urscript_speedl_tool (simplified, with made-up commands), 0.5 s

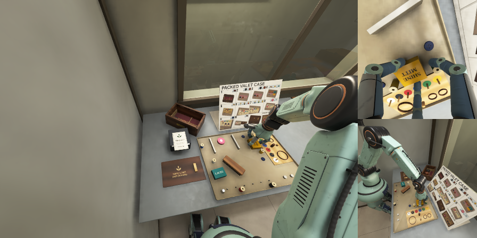R 457 636 388, 0 100 8, 75 -5 66, 60, tips 0 -38 147, 31 18 146, -35 21 146. Base. Camera 665, 0 75 66, 100 0 0

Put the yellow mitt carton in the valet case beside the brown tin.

speedl(in_tool([0.092, -0.050, -0.070, 0.13, -0.02, -0.23]), a=5)
rq_move(187)
set_thumb([0.000, 0.008, -0.002])
set_index([-0.008, -0.004, -0.002])
set_middle([0.007, -0.007, -0.001])
set_base([0.000, 0.000, 0.000])
